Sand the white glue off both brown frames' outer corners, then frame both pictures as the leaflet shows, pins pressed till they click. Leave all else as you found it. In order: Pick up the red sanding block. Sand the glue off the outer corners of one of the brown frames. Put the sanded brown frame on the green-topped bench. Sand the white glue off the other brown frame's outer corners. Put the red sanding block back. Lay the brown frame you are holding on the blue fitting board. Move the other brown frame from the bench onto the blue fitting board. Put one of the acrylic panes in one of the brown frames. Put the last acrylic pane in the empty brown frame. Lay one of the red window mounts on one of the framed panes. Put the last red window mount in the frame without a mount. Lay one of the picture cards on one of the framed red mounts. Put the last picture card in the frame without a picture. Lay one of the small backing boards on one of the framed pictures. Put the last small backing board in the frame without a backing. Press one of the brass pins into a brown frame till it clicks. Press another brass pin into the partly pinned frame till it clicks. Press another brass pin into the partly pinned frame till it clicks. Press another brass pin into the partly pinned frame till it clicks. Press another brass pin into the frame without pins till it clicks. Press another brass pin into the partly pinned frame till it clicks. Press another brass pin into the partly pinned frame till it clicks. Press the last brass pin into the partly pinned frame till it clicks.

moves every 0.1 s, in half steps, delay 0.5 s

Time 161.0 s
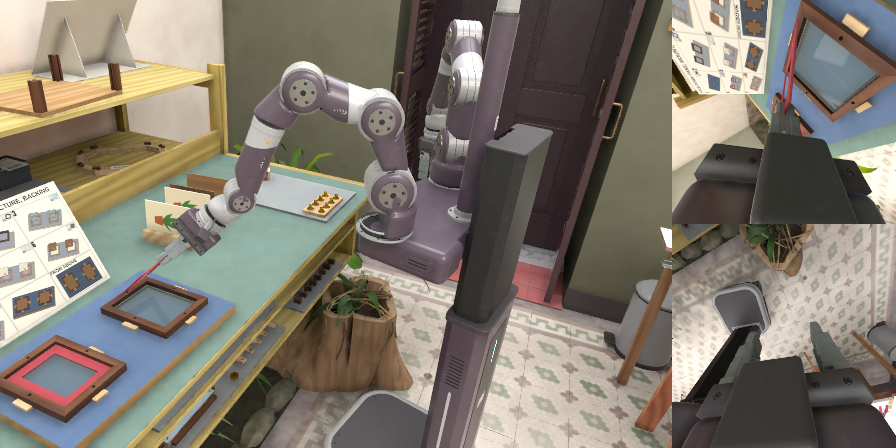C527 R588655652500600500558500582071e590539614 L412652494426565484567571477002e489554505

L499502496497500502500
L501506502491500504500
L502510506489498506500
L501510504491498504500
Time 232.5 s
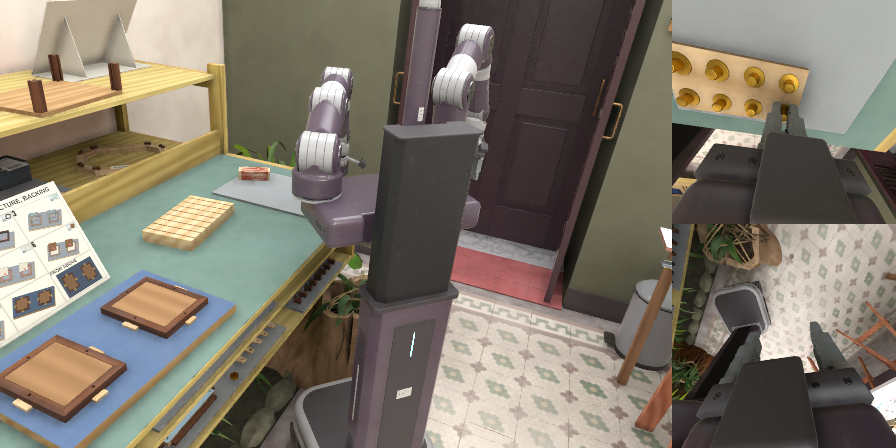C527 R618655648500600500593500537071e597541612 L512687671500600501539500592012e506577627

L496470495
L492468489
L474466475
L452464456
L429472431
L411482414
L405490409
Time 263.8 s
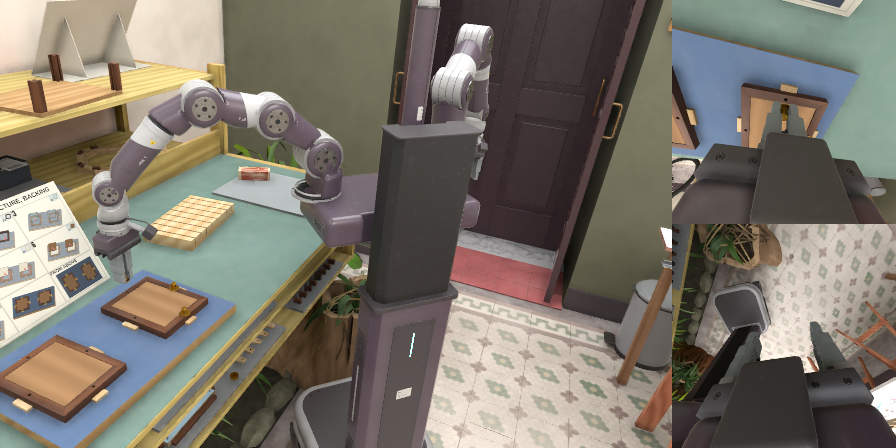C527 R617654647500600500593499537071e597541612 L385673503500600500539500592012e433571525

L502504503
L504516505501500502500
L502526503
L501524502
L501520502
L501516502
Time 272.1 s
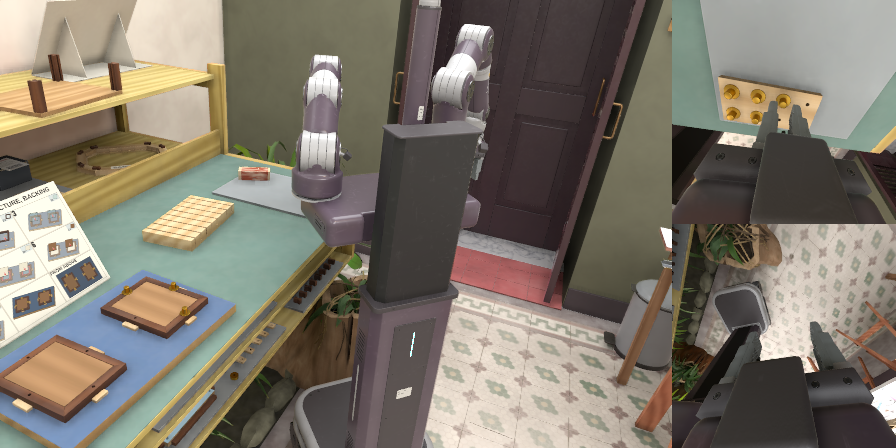C527 R618655648500600500593500537071e597541612 L498679666500600500538500592020e498569621

L499500498
hold
L499500498500500500481
hold
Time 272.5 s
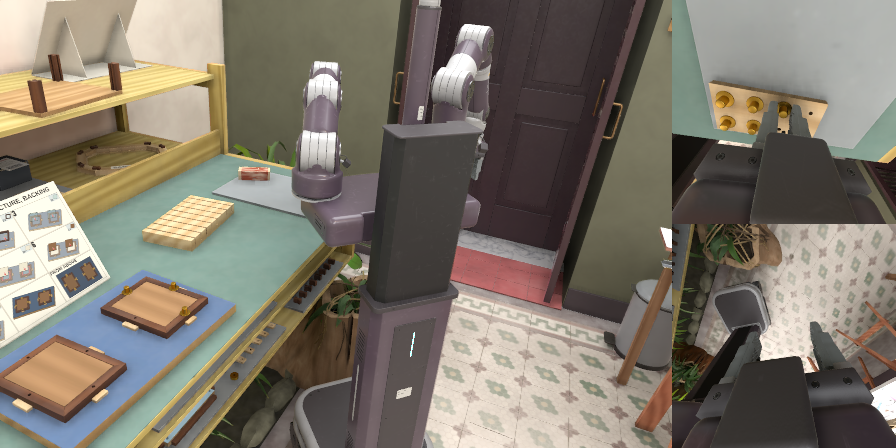C527 R618655648500600500593500537071e597541612 L498686666500600500538500592020e497574624

hold
hold
hold
hold
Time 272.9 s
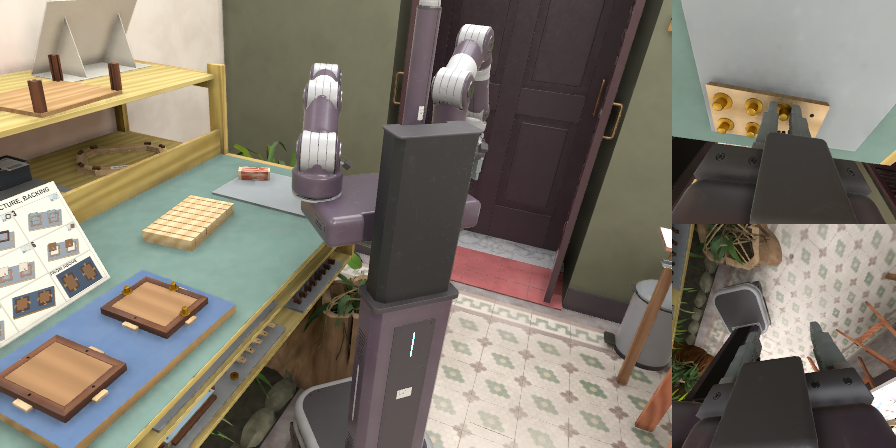C527 R618655648500600500593500537071e597541612 L498687665500600500538500592020e498575624

L498488497
L498476497
L498470497
L493470490
L477468475
L458466454
L436474430
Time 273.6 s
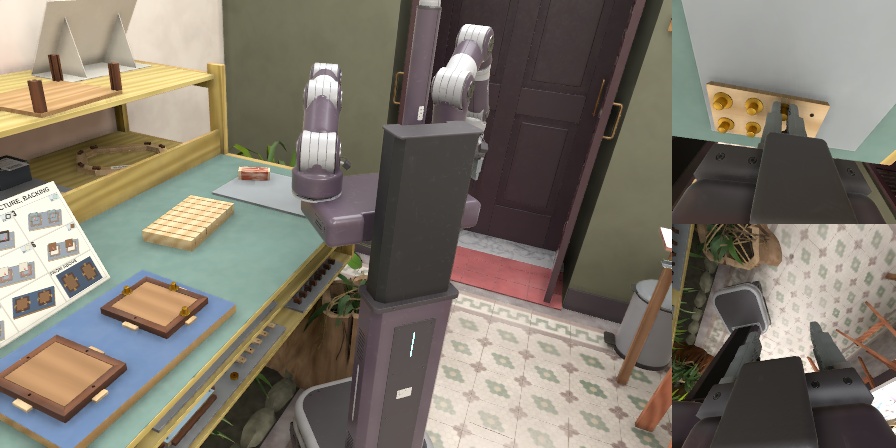C527 R618655648500600500593500537071e597541612 L498686665500600500539500592012e498574624

L421486414
L414492407
L412492406
L410494402
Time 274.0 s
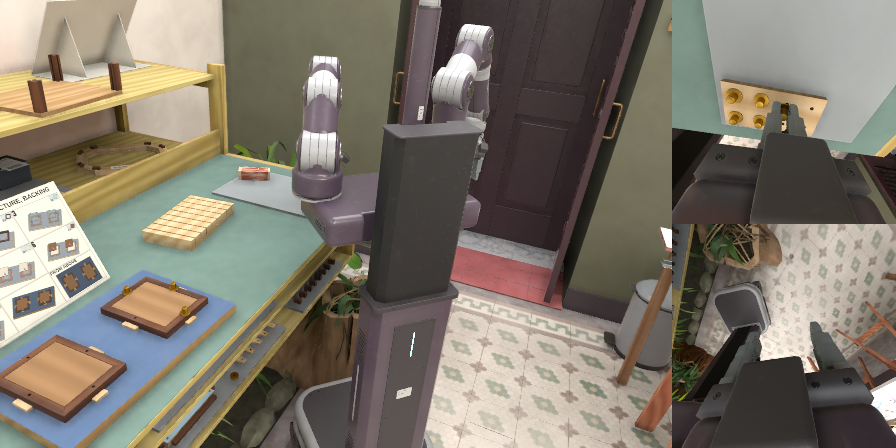C527 R618655648500600500593500537071e597541612 L496680663500600500539500592012e496568621

L413494403
L413494403
L411494404
L412496406
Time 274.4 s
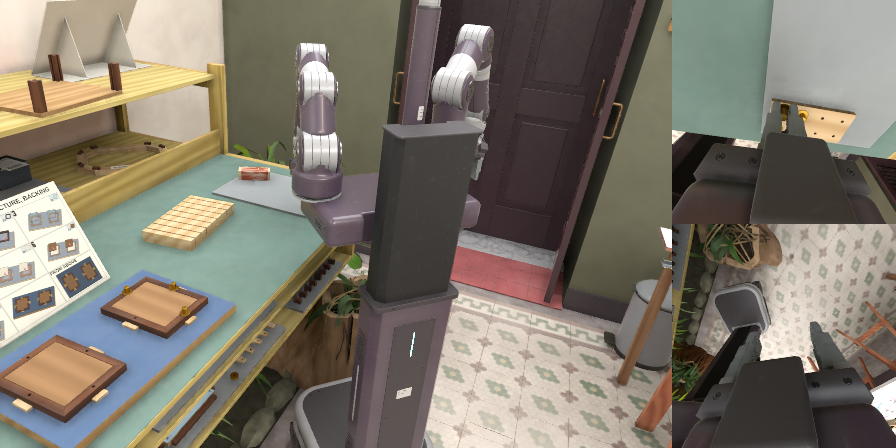C527 R618655648500600500593500537071e597541612 L481676647500600501539499592012e486559612

L414496404498500501500
L416494403
L416494400
L423496396498500501500
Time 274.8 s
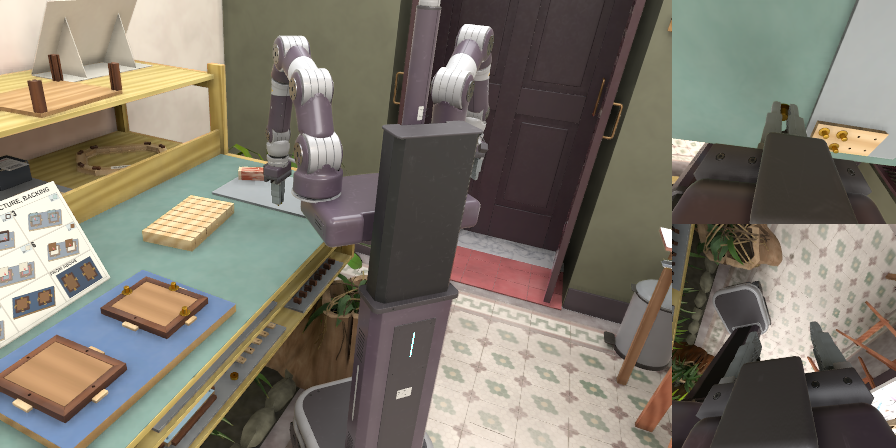C527 R618655648500600500593500537071e597541612 L462675626500600501539499592012e473554602

L432496391
L443494386
L451494380498500501500
L459496378
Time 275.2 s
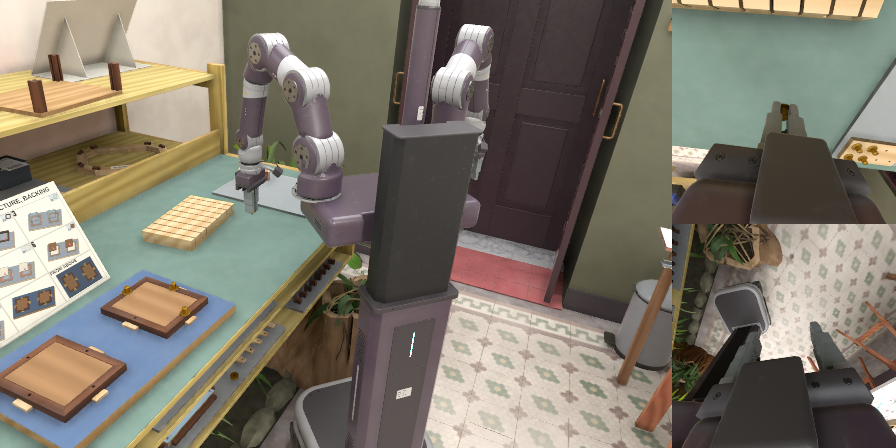C527 R618655648500600500593500537071e597541612 L443674606501600501539499592012e460552589

L463496376498500501500
L465494376
L465494376
L463496373
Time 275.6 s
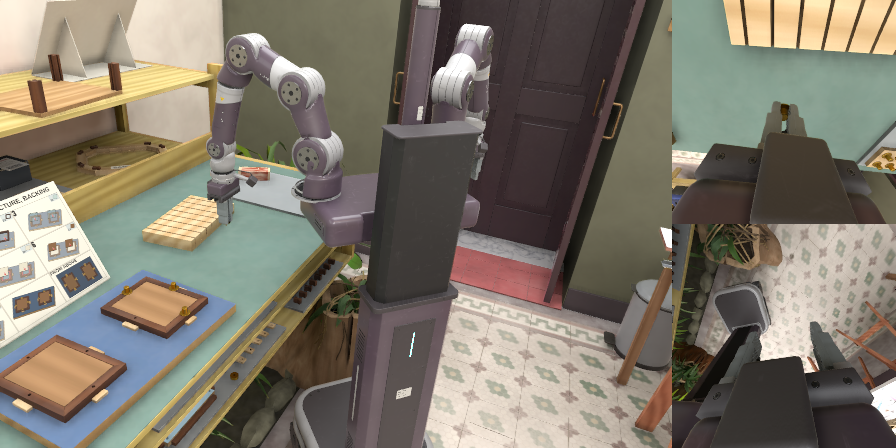C527 R618655647500600500593500537071e597541612 L428673583501600501539499592012e450551573

L464496375
L465496376
L465496376498500501500
L464496375
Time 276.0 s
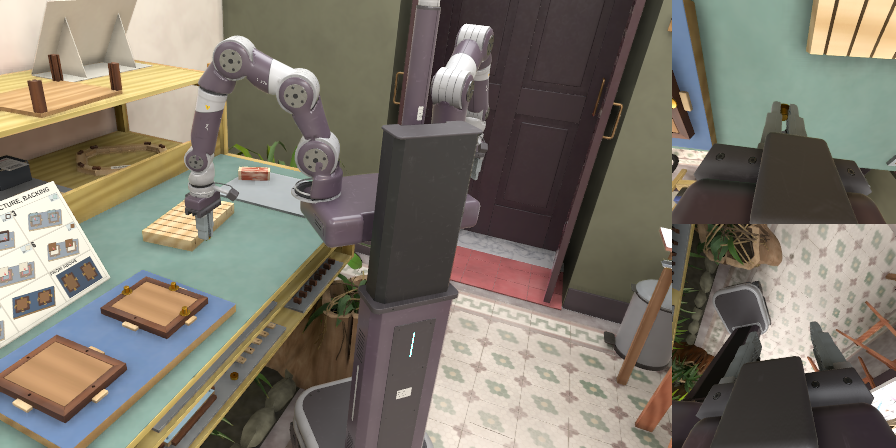C527 R618654647500600500593500537071e597541612 L420673556500600501539499592012e446551555

L463496373
L464498375
L465500379
L468502387
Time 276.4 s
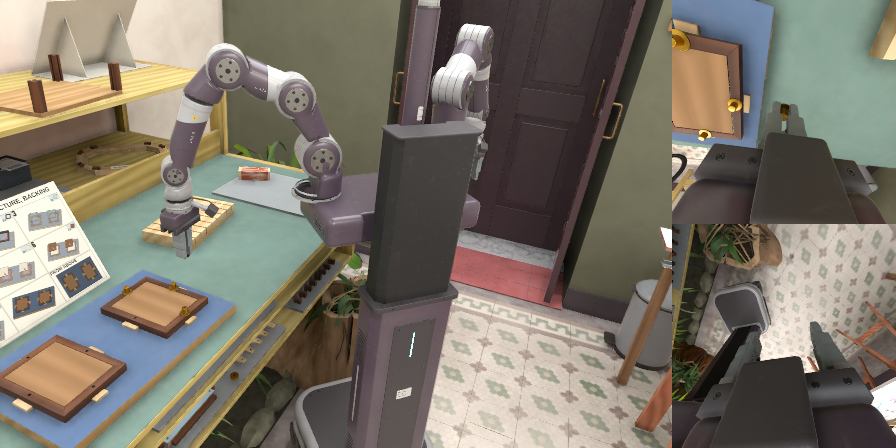C527 R618654647500600500593500537071e597541612 L412672530500600501539499592012e444554538

L472502401
L482504432
L490506460
L495502484
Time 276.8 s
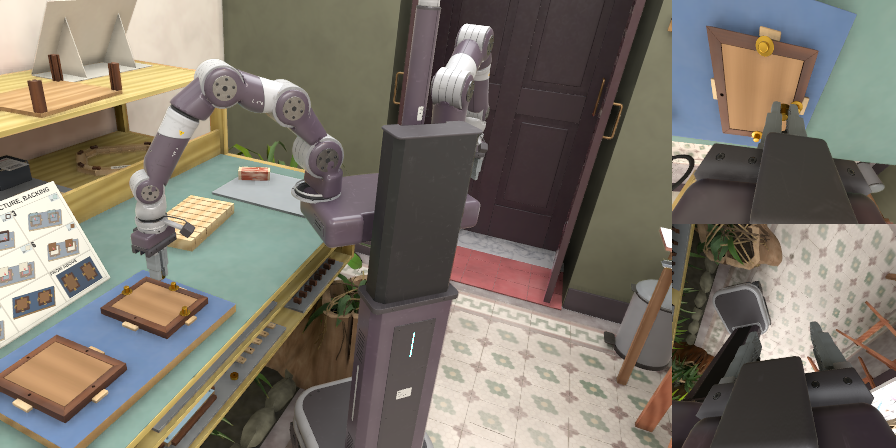C527 R618654647500600500593500537071e597541612 L405671503500600501539499592012e443561523

hold
hold
hold
hold
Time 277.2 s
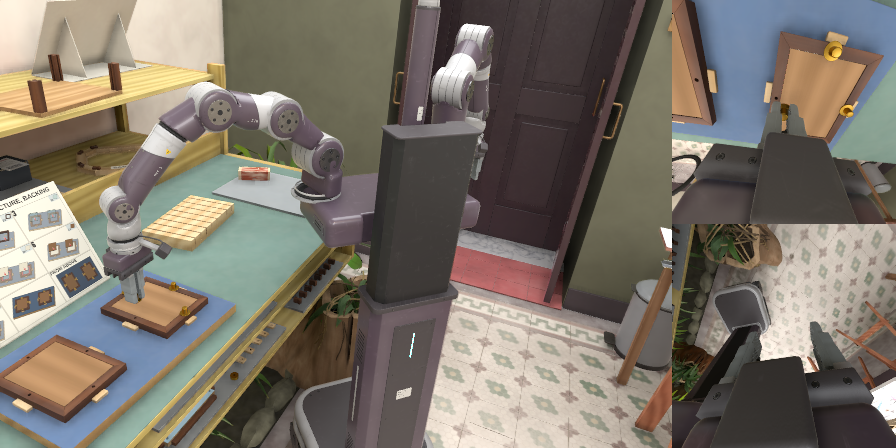C527 R617654647500600500593500537071e597541612 L399672482501600501539499592012e441570513

hold
L502498503
L504498505
hold
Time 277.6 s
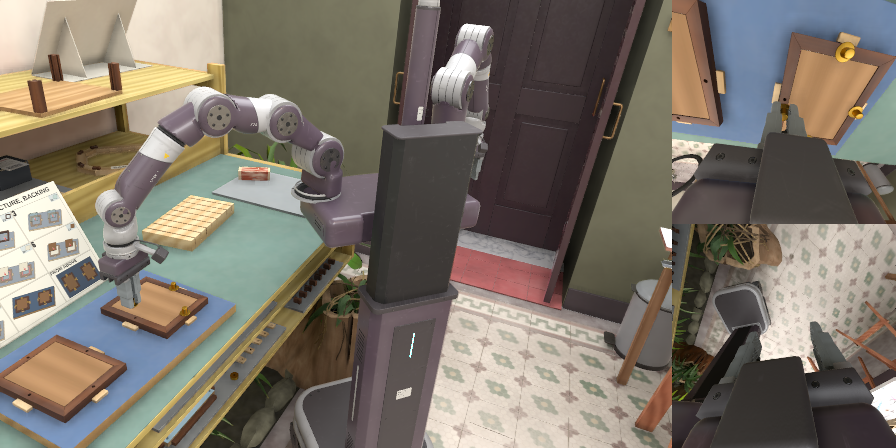C527 R618654647500600500593500537071e597541612 L399672480500600500538500592012e441571512

hold
hold
L501514502
L502528503
L502530503
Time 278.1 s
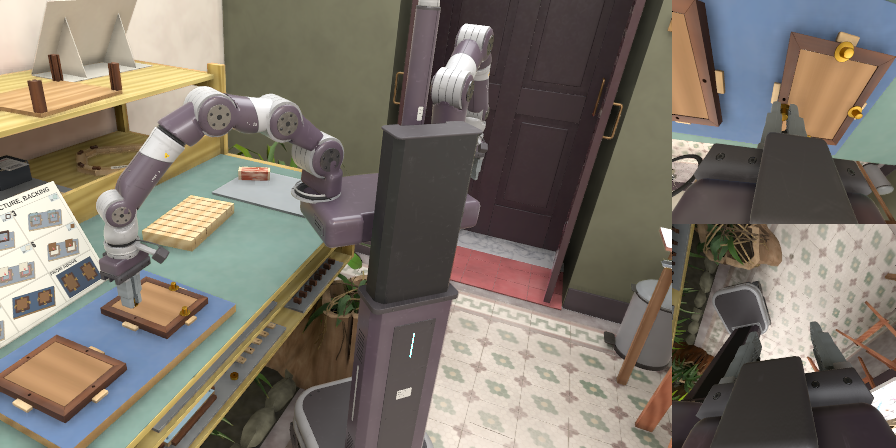C527 R618654647500600500593499537071e597541612 L399672480500600500538500592012e441571512

L501524502
L501518502
L501514502
hold
hold
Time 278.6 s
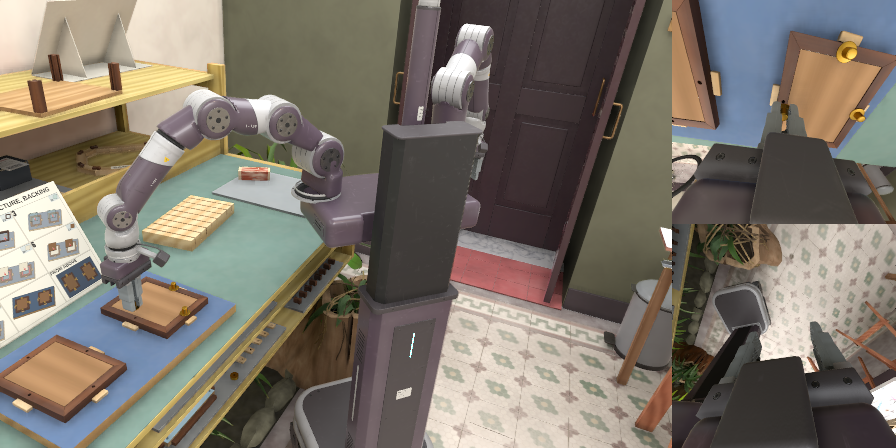C527 R618654647500600500593500537071e597541612 L399676480501600500538500592012e440573511

hold
L502516503
L502524503
L502528503
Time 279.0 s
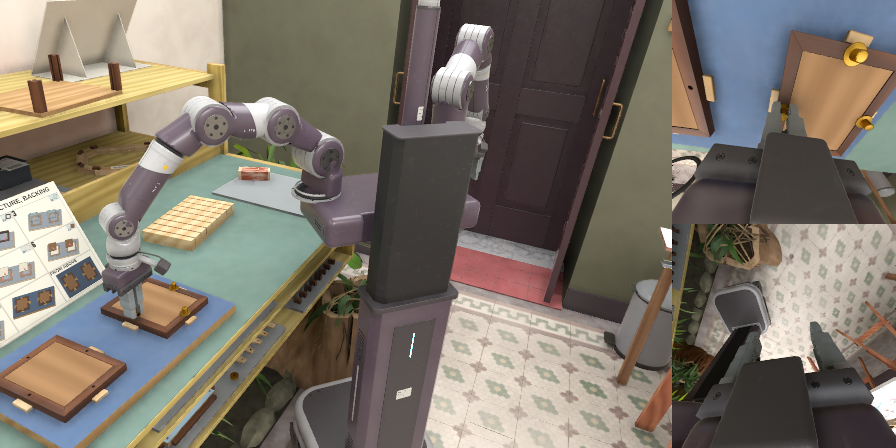C527 R618654647500600500593500537071e597541612 L399680480500600500538500592012e439576511

L502534503
L502536503502500499500
L502534503
hold
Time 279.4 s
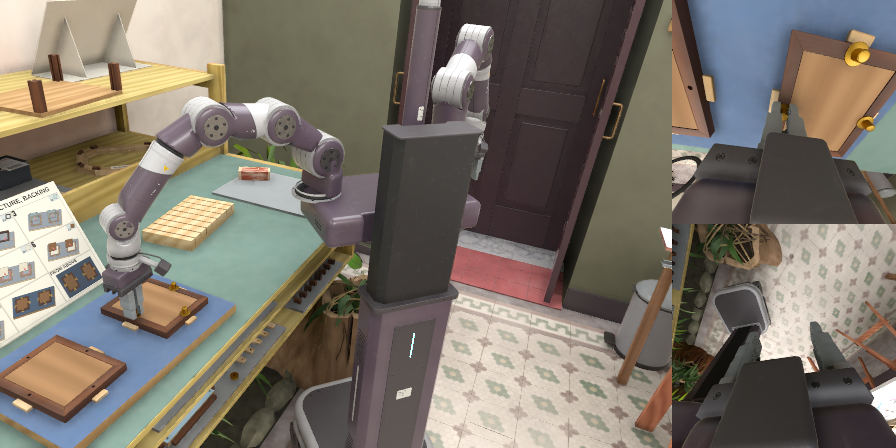C527 R618654647500600500593500537071e597541612 L399681480500600500539500592012e439577511

hold
hold
L502518503503500498510
L502502503503500498508
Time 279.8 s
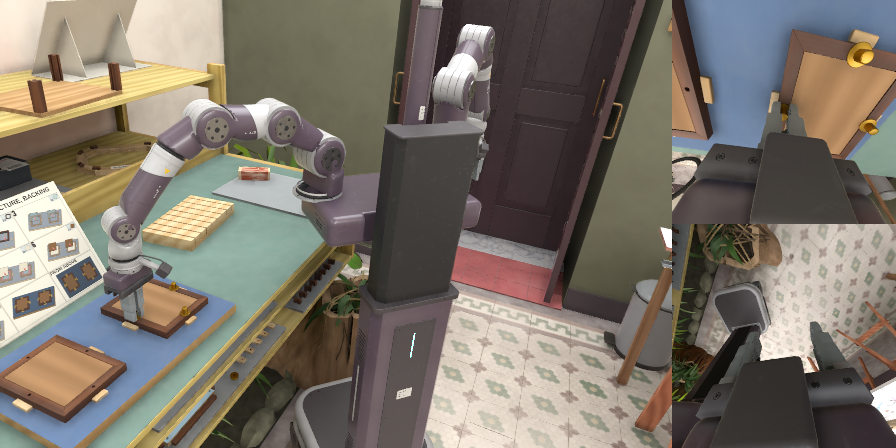C527 R618655648500600500593500537071e597541612 L399682480499600499539501592012e439578510

L500498500
L500494500
L501470502
L502446503
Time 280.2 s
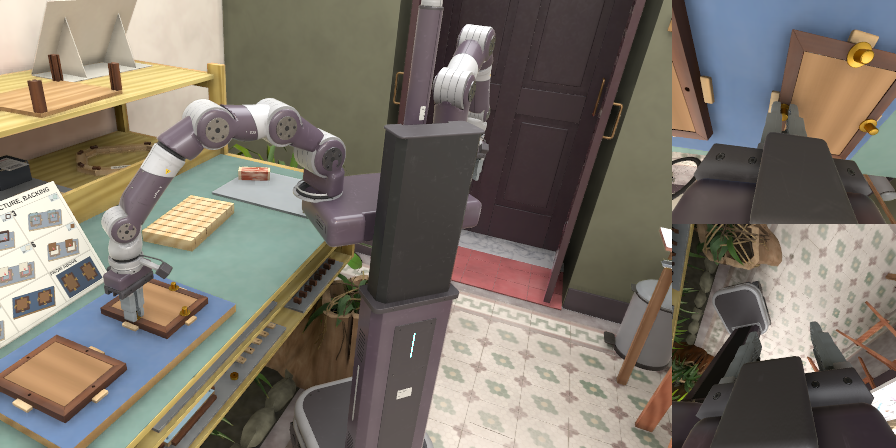C527 R618655648500600500593500537071e597541612 L399682480499600499539501592012e439578510

L501450502
L501470502
L501484502
L501488502
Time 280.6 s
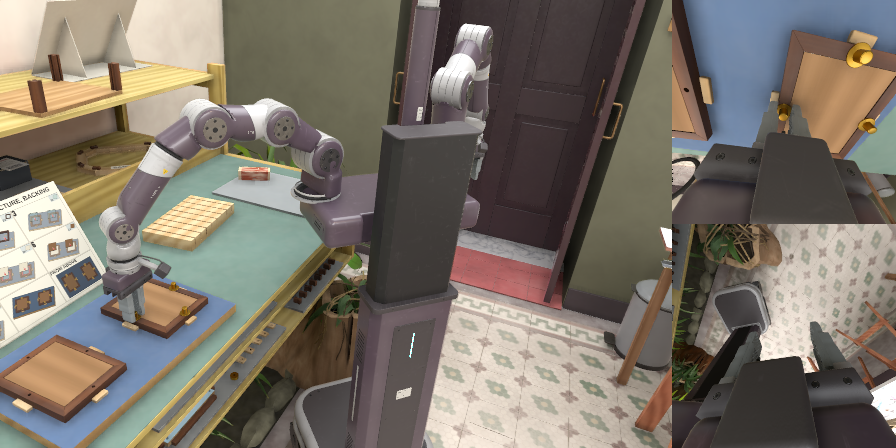C527 R617654647500600501593499537071e597541612 L399681480500600501538499592020e439577510

L501490502
hold
L501498502
hold
